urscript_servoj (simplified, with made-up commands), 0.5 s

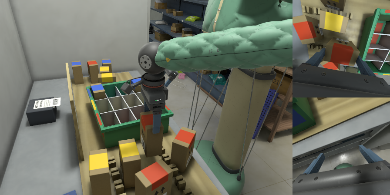R joints -31 11 -27 135 -21 -71 28, 382 -97 38, 57 0 -82, 0 -100 0, 110. L joints 69 80 -92 122 74 -73 48, 561 474 197, 0 1 -100, 8 -100 -1, 94. Torso joints 863. Base. Camera 681 1011 597, -16 -85 -50, -98 17 2
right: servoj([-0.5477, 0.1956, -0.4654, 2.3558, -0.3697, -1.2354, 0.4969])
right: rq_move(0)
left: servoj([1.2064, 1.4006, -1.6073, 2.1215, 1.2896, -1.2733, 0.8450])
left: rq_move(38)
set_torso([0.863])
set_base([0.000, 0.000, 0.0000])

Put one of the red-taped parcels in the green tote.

right: servoj([-0.5455, 0.1947, -0.4652, 2.3572, -0.3683, -1.2393, 0.4950])
left: servoj([1.3101, 1.2886, -1.5655, 2.1616, 1.3631, -1.4145, 1.0279])
left: rq_move(52)
set_torso([0.862])
